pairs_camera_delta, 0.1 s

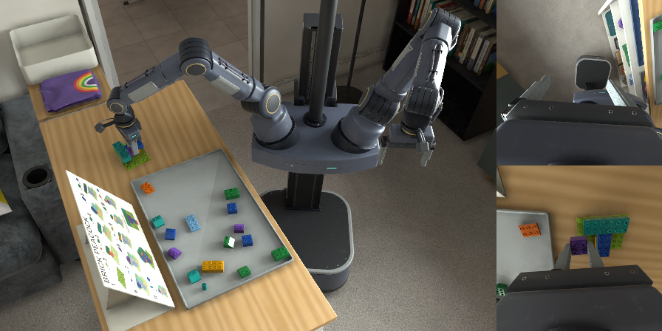R -411 -62 1741, 2 66 75, -58 -60 55, 30. L 438 -15 1394, 1 66 75, -100 -5 6, 110. Base. Camera 1348, -1 -66 -75

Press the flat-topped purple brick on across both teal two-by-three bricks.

R: position x=-40 y=-15 z=+21 rotation rx=-0.5 ry=-0.3 rz=-0.3 grip=-30 | L: position x=+0 y=+0 z=+0 | base forward=+0 left=+0 turn_left=+0.0
